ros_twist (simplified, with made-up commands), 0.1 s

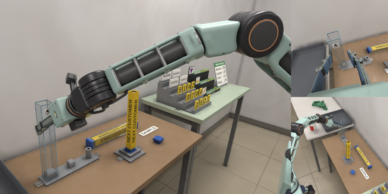R 705 413 225, 79 -6 -61, -7 -100 1, 62. Base. Camera 153 728 535, 53 -78 -32, -81 -58 7

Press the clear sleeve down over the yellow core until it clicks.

twist: {linear: {x: 0.113, y: -0.014, z: 0.004}, angular: {x: 0.05, y: -0.04, z: -0.02}}
gripper: {position: 0.062}
cmd_vel: {linear: {x: 0.000, y: 0.000}, angular: {z: 0.00}}
